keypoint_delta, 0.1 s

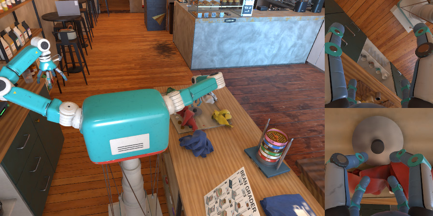R 272 975 1407, 0 100 0, -52 0 -86, 50, tips 0 -32 123, 32 0 123, 0 31 123, -32 0 123. L -624 611 1095, 0 100 0, 97 0 26, 126, tips 0 73 123, 73 0 123, 0 -73 123, -73 0 123. Base. Camera 1073, 1 59 81, 100 -2 0

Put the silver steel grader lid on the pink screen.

R510526504503499503498499495t500500500i500500500m500500500r501500500 L500500500 B500500500
